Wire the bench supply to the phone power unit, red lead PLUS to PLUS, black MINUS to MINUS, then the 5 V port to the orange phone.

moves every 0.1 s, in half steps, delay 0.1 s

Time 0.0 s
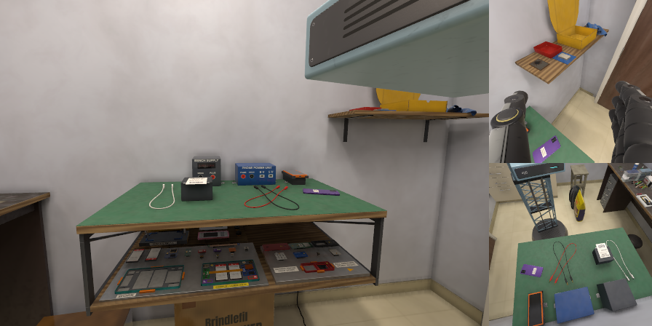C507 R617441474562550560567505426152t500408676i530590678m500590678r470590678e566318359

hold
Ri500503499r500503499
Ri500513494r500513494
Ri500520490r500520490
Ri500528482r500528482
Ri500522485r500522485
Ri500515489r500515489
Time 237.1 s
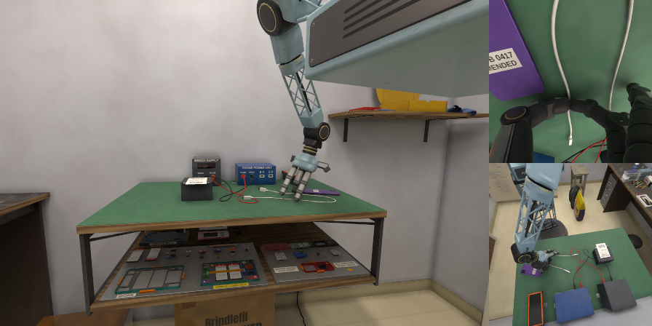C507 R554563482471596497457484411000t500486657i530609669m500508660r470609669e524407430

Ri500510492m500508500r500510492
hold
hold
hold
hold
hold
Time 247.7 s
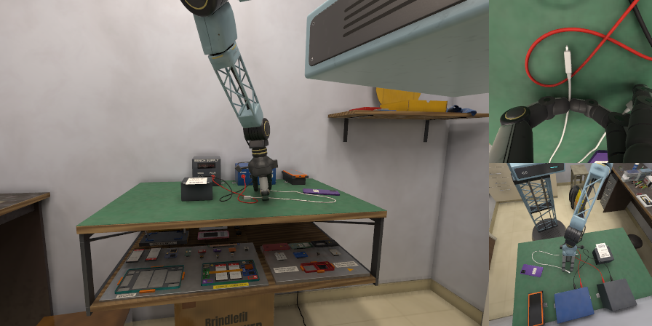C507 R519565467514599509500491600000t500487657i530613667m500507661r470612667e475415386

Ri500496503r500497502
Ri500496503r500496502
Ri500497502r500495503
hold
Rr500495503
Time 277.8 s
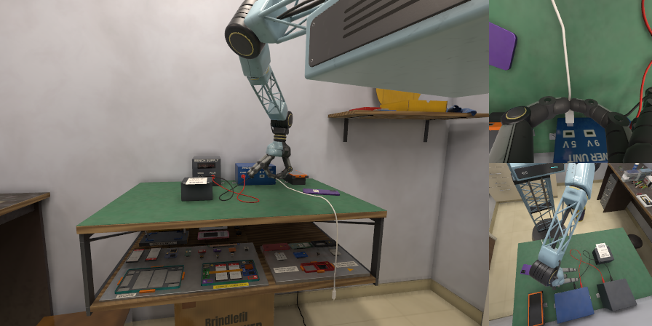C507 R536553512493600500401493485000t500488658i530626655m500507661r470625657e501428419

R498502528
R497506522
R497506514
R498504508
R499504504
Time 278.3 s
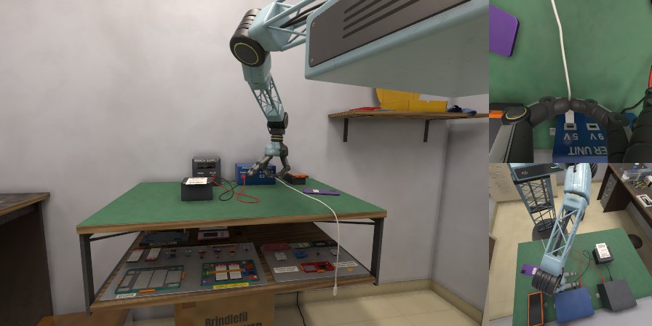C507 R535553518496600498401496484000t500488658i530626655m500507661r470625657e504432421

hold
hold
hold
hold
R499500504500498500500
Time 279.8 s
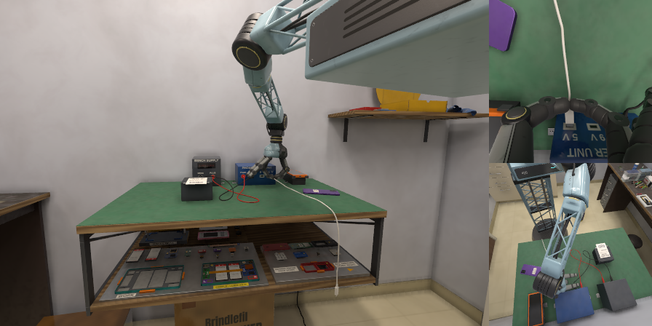C507 R535555519496600498402496482000t500487658i530626655m500507661r470625657e505434422

R499494506502498500500
R498496508502498500500r500502498
R498498508502498500500
R498498508502498500500
hold
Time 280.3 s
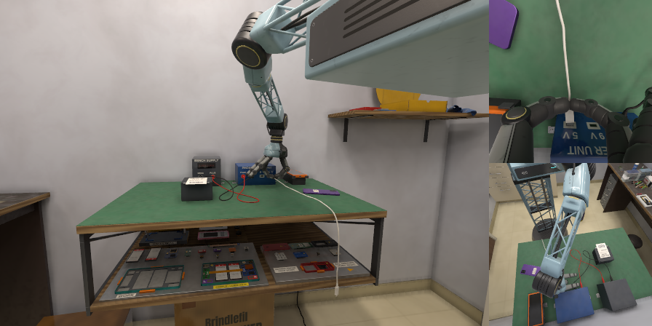C507 R535555520496600499402496480000t500487659i530626655m500507661r470626655e505434422

hold
R497496503500502500500
R498498502500506500500
R498498502500508500500
R498498502500508500500
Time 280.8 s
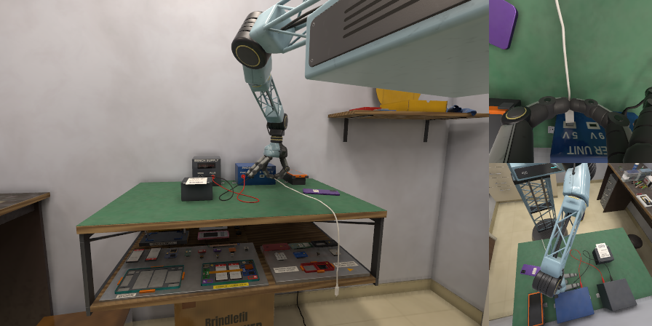C507 R535555520496600499402496483000t500487658i530626655m500507661r470627655e505433422

hold
hold
hold
R499498506
hold
R498498508
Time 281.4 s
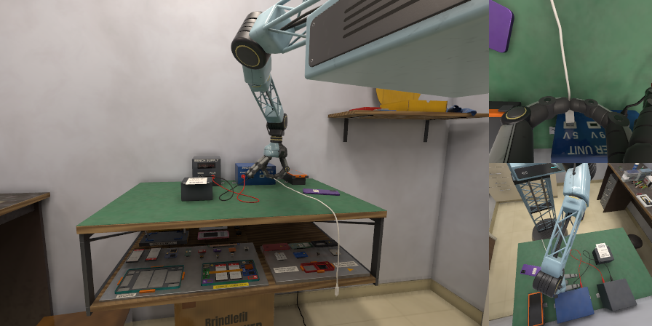C507 R535555520496600499401496486000t500487659i530626655m500507661r470627655e505434422

R498496510
R498496510502500500500
hold
hold
R497498503
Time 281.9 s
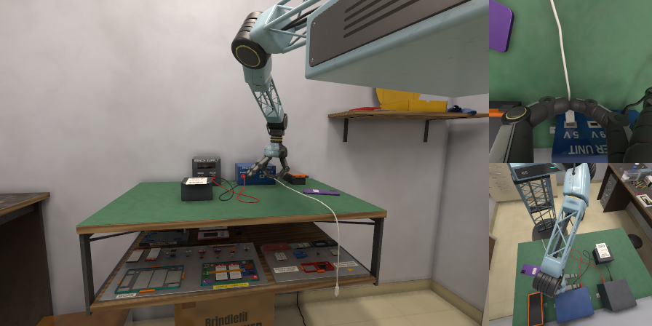C507 R535555520496600499401496486000t500487659i530626655m500507661r470627655e505434422

R500498502
R500498498
R502500498
R500500500
hold
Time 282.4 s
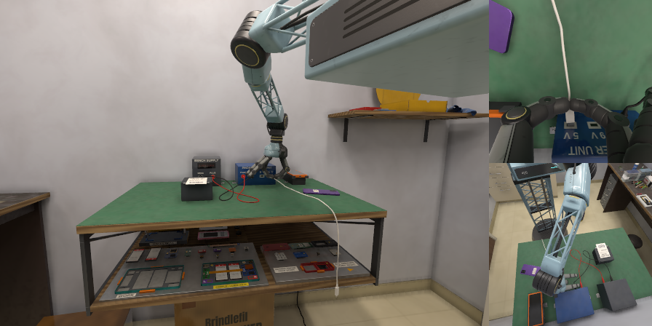C507 R535555519496600500401496486000t500487659i530626655m500507661r470627655e504433422

hold
R500498500
R502498500
hold
hold
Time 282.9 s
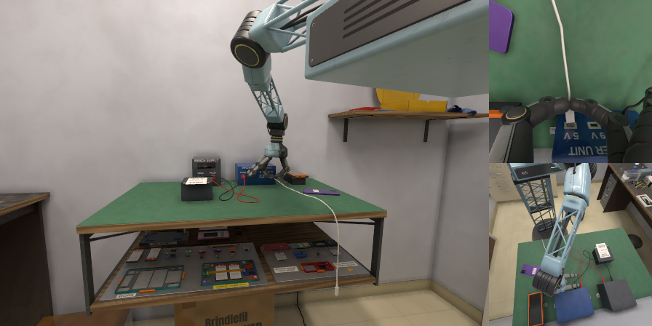C507 R535555519496600500401496485000t500487659i530626655m500507661r470627655e504433422

hold
R500498502
R499498504
R499498506
R498498508
hold
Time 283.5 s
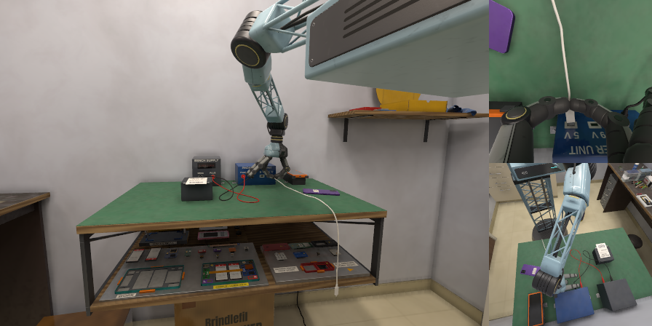C507 R535554520496600499401496486000t500487659i530626655m500507661r470627655e505433422

hold
hold
R498498502
R498498498500502500500
R499496496500504500500
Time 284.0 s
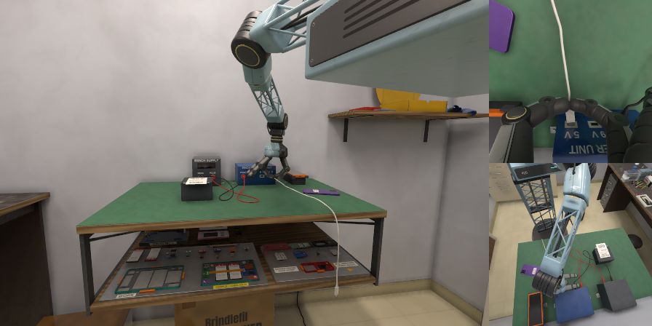C507 R535554520496600500401496486000t500487659i530626655m500507661r470627655e505433422

R499496496500504500500
R499496496
R500498498
hold
hold
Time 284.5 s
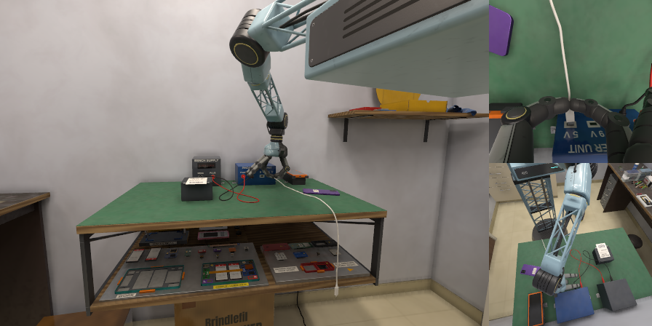C507 R535554519496600500401496488000t500487658i530626655m500507661r470627655e504432421

hold
hold
hold
R502498502
hold
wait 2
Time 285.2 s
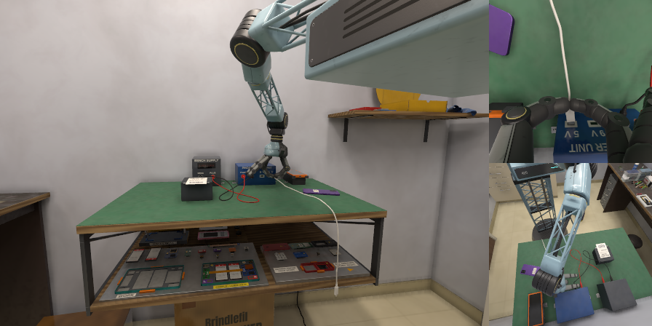C507 R535553519496600499401496488000t500487658i530626655m500507661r470627655e504432421

hold
R500498498
R499498494
R499500494
R499500494
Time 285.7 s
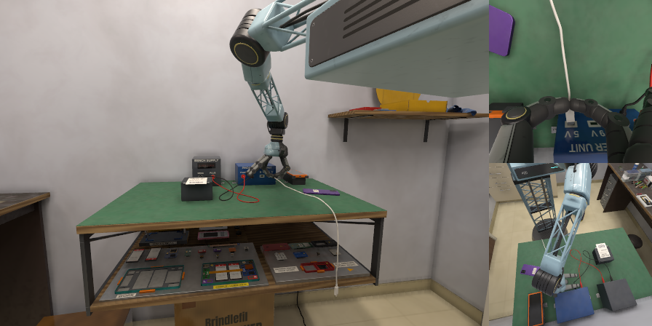C507 R535553518496600500401496488000t500487658i530626655m500507661r470627655e503432421

hold
hold
hold
R500502502
R498504502
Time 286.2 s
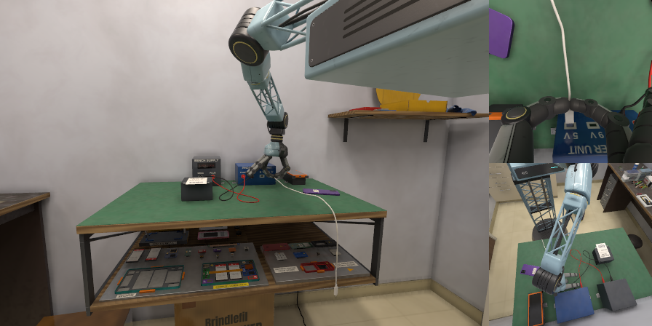C507 R535553518496600500401496488000t500487658i530626655m500507661r470627655e503432421

R497504503
R497504505
R499504504
hold
hold
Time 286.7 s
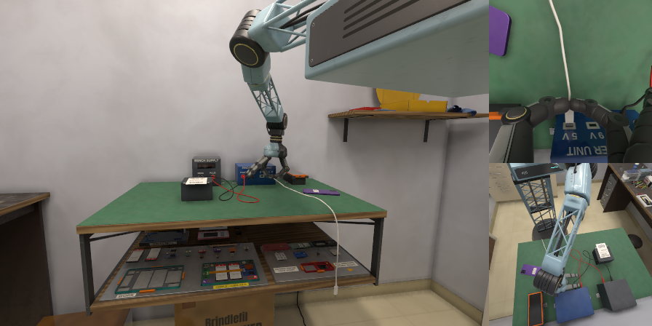C507 R534555519496600499401496488000t500487658i530626655m500507661r470627655e503433421

hold
R500498502
hold
R502498502
hold
hold
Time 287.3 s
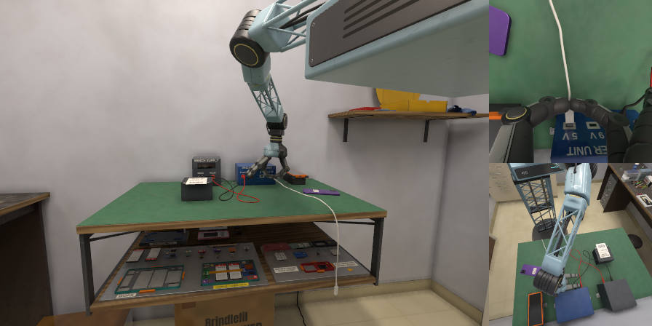C507 R534554519496600500401496488000t500487658i530626655m500507661r470627655e504433421

hold
R500498502
R499498504
R499498506
R497498505
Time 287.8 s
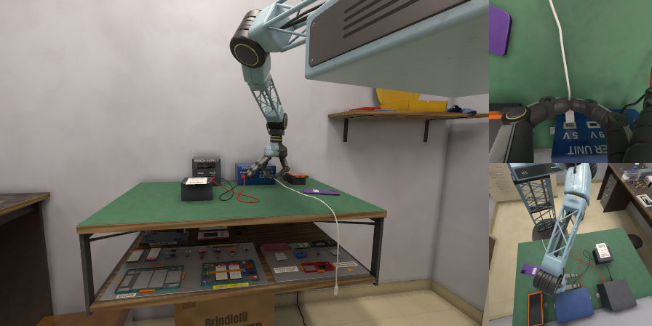C507 R534554519496600499401496488000t500487658i530626655m500507661r470627655e504433421

hold
hold
hold
hold
R500498500
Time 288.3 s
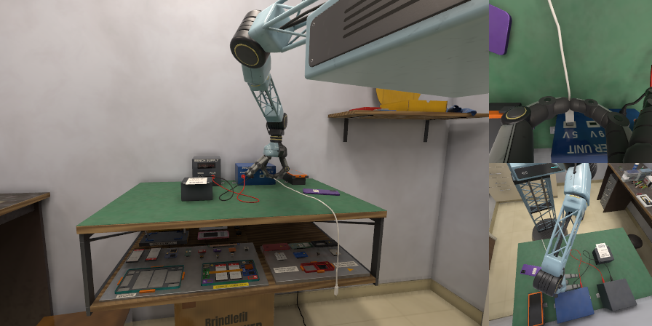C507 R534554519496600499401496488000t500487659i530626655m500507661r470627655e504433421

R500498498
R501498494
R501498494
R501498496
hold
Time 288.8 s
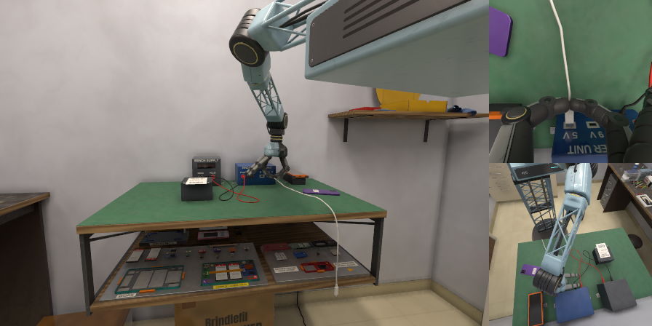C507 R535554518496600500401496488000t500487658i530626655m500507661r470627655e503432421

hold
hold
R500502502
R499504504
hold
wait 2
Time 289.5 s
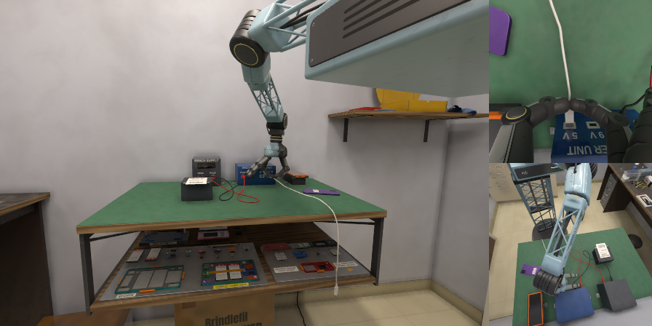C507 R534554519496600499401496488000t500487658i530626655m500507661r470627655e504433421

hold
R500500502
hold
hold
R500498502
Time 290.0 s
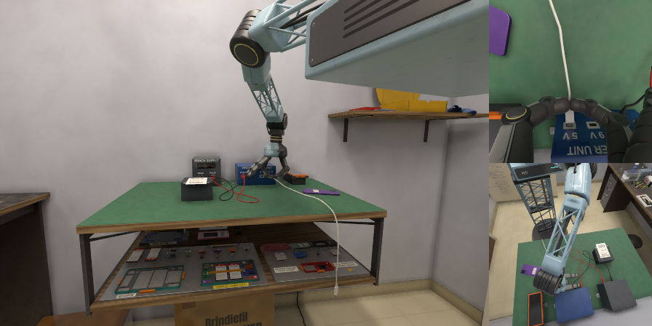C507 R534554519496600499401496488000t500487658i530626655m500507661r470627655e504433421

R499498504
hold
R499498506500498500500
R498496508500496500500
R498496508500496500500
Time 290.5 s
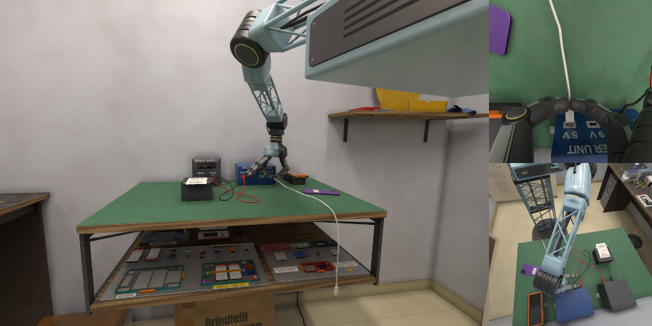C507 R534554519496600499401496487000t500487659i530626655m500507661r470627655e504433422

R496496509500496500500
hold
R496498507502498500500
R496498507
hold
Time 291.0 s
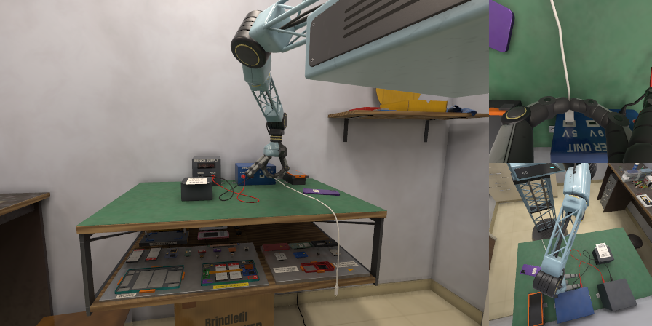C507 R534554520496600499401496485000t500487659i530626655m500507662r470627655e504433422

hold
R494496509500498500500
R494496511502496500500
R493496513
R493496513502496500500
R493496513502496500500
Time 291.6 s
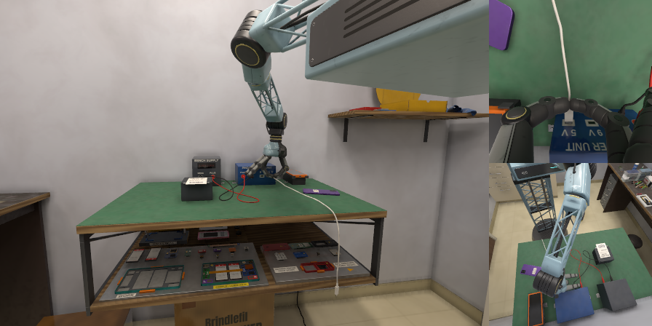C507 R534554520496600500401496484000t500487659i530626655m500507661r470627655e504433422

R495496513504496501500
hold
hold
hold
R495496513502498500500
R495496515502496500500
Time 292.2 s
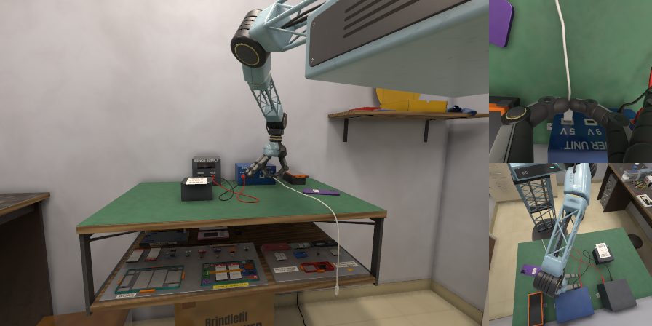C507 R534554520495600501402496482000t500487659i530626655m500507662r470627655e504433422

R495496515
R494496517504496501500
hold
R492494519504496501500
hold
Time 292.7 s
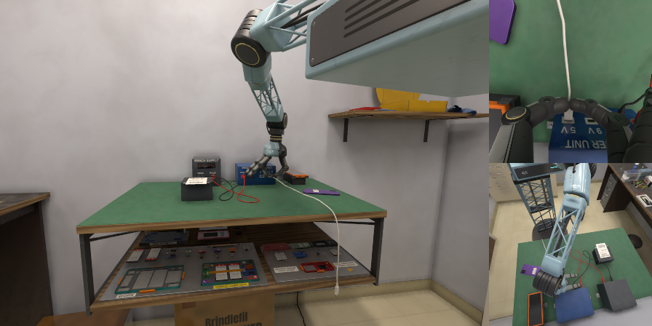C507 R534553522495600502402496480000t500486659i530626655m500507662r470627655e505433422

Rt500507495
hold
hold
R493496513
R492496517500496500500
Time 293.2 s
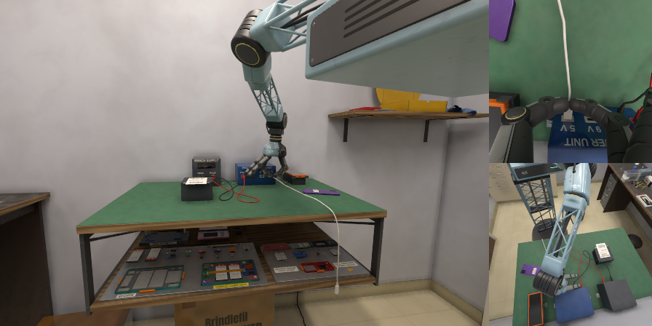C507 R534553522495600502402496480000t500486659i530626655m500507662r470627655e504432422

hold
R492496519502496500500
R492496519502496500500
hold
hold
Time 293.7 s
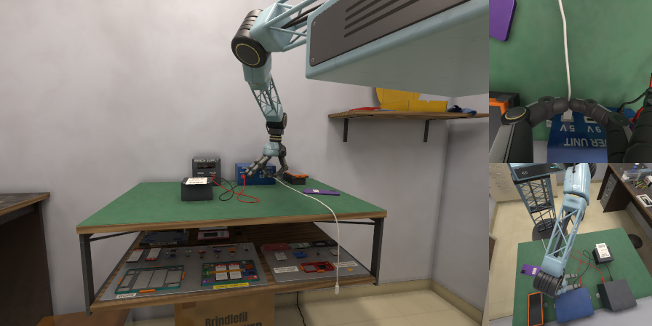C507 R534553522495600502402496479000t500486659i530626655m500507661r470627655e505433422

R495496515
R496498509
R500498502
R500500498
R500500498
hold
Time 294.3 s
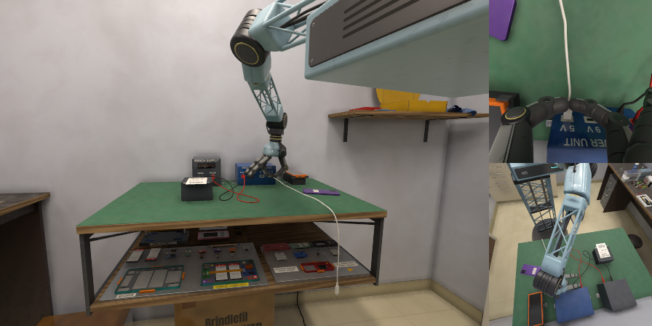C507 R534553522495600503403496478000t500486659i530626655m500506661r470627655e504432422

hold
Rt500507496
R500500498500498500500t500506496
hold
R500498498
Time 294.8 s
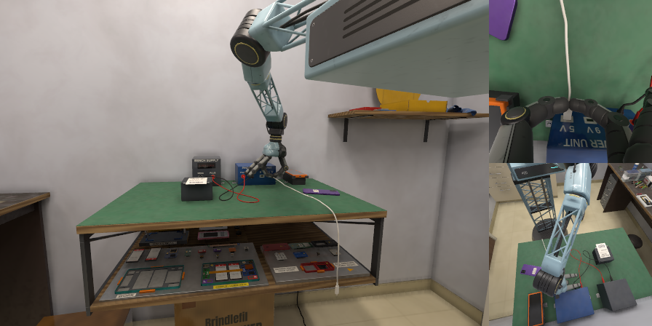C507 R534553522495600503403496477000t500486659i530626655m500506661r470627655e504432422

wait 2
Rt500502498i500498502m500505498r500498502
Rt500498498m500510498
Rt500494498m500515498
Rt500490499
Rt500492500m500506501
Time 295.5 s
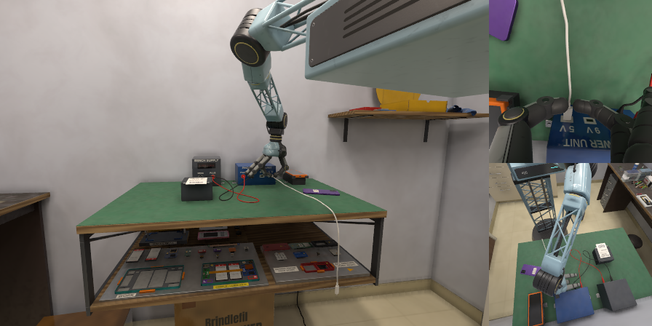C507 R534553521495600502403496477010t500483657i530625657m500517659r470625657e504432421

Rt500496500
hold
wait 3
R501494496
R501482494
R503466484500504500500
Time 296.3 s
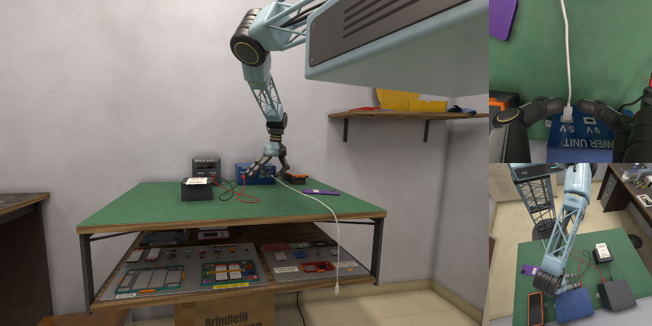C507 R534553521495600503403496477019t500477657i530624657m500520660r470625657e503430421

R510456472502510500500
R518456455504518501500e465454464
R526460438506528501500
R529470431506536501500
R531478433506538501500
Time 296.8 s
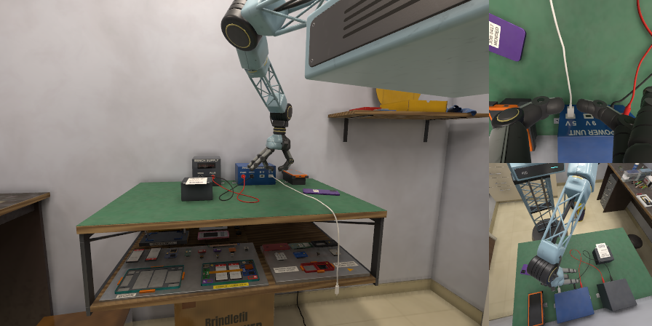C507 R537543512495600506401495489019t500477657i530624657m500520660r470625657e497421414

R529486439502540498500
R528492445500540498500
R525496450500540500500
R524498454500538500500
R523500458500540500500
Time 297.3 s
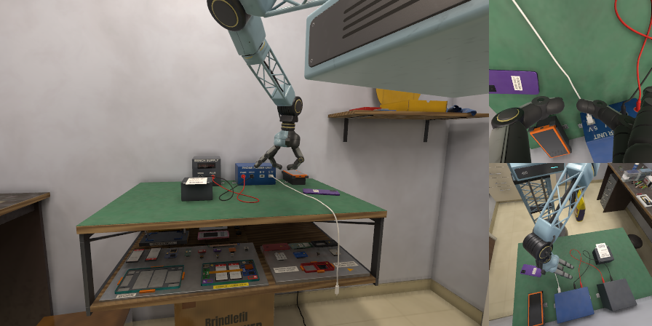C507 R544539497497599512403495525019t500477657i530624657m500520660r470625657e490412405

R521502459498540500500e482502480
R521502459498540500500
R521502458498538500500
R521502458500538500500
R521502459500540500500
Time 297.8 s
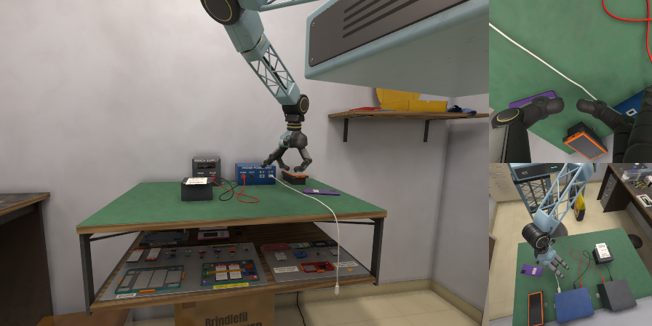C507 R550540486501599512418494557019t500477657i530624657m500520660r470625657e486411400

R523502460498540500500
R523502460498540500500
R521502458498540500500e485504483
R521502458500540500500
R521504458500538498500
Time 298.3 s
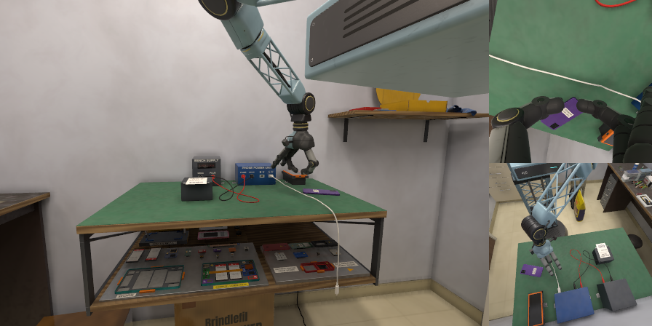C507 R556540474506599510447495585019t500477657i530624657m500520660r470625657e483411396

R522504462500538500500
R521508461498538500500
R522510464498540500500
R520512465500540500500
R520510465500540500500e493508494
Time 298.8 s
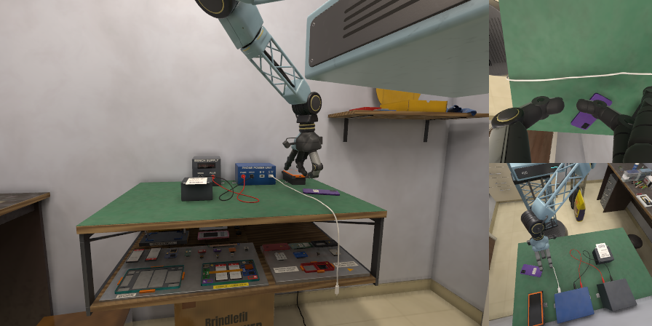C507 R562542464509599508480494598019t500477657i530624657m500520660r470625657e482410394

R517512467500540500500
R517514469500540500500
R518514471500538500500
R518514471500538500500
R517514469500540500500
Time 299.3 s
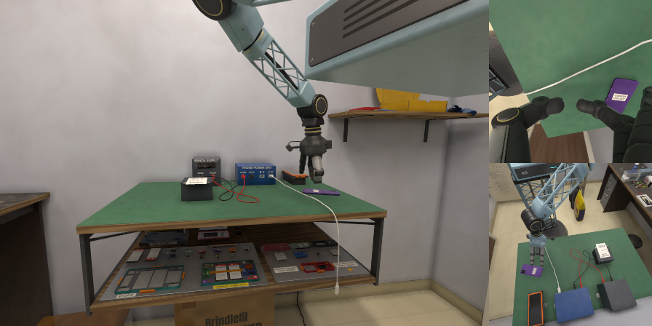C507 R566545456511599505513494599019t500477657i530624657m500520660r470625657e481412394

R517514469500540500500e501508504
R518514471500538502500e501510506
R519514469500538502500
R517514469500540500500
R517514469500540500500
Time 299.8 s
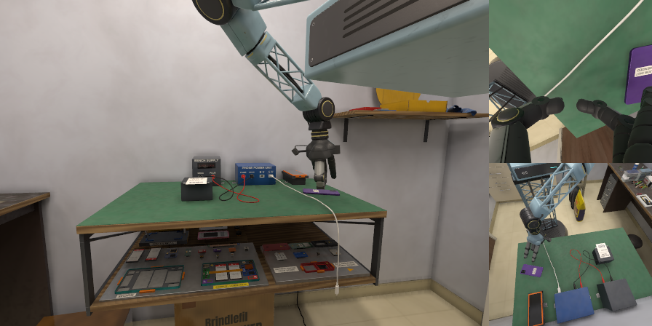C507 R571549448512599501547493588019t500477657i530624657m500520660r470625657e482414396

R517514469502540500500
R519514469502540500500e506506509
R516512473500534500500e506508509
R511510478500526500500e508508510
R507506485500516500500
